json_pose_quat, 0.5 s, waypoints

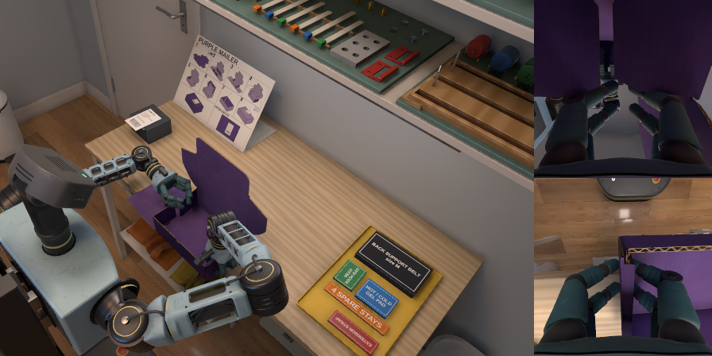R 414 -112 814, 0 7 -100, 2 100 7, 6, tips 19 -11 129, 19 11 129, -19 11 129, -19 -11 129. L 468 109 882, -1 -99 -11, 100 -1 0, 12, tips 18 14 130, 19 -14 130, -19 -16 130, -19 17 131. Base. Camera -108 -674 2031, 54 43 -73, 69 -72 8
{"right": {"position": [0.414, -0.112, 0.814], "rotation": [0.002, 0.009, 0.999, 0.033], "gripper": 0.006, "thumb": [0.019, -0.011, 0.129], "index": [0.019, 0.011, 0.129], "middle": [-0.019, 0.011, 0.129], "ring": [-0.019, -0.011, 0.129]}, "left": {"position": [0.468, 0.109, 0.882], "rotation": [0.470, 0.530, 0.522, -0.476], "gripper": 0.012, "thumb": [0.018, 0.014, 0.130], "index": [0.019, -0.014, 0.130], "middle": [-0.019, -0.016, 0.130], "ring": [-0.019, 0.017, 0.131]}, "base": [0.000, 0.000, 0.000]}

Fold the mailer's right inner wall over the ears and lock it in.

{"right": {"position": [0.415, -0.112, 0.812], "rotation": [0.001, 0.009, 0.999, 0.033], "gripper": 0.008, "thumb": [0.019, -0.012, 0.129], "index": [0.019, 0.012, 0.128], "middle": [-0.019, 0.012, 0.129], "ring": [-0.019, -0.011, 0.128]}, "left": {"position": [0.468, 0.109, 0.877], "rotation": [0.471, 0.525, 0.521, -0.480], "gripper": 0.039, "thumb": [0.019, 0.034, 0.133], "index": [0.019, -0.033, 0.132], "middle": [-0.019, -0.033, 0.132], "ring": [-0.019, 0.033, 0.132]}}
